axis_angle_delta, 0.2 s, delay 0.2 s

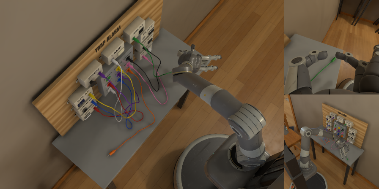R 582 -203 137, 27 -77 -58, -92 -38 9, 22, tips 0 -24 158, 30 125 157, 0 21 160, -30 124 157. Base. Camera 234 574 1490, 26 -28 -92, -70 -71 3

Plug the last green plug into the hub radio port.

position: -2.4 -0.9 -7.0; rotation: -0.04 0.04 -1.00 16.5; gripper: 2.2; thumb: 0.0 0.0 0.0; index: 0.0 0.0 0.0; middle: 0.0 0.0 0.0; ring: 0.0 -0.1 0.1
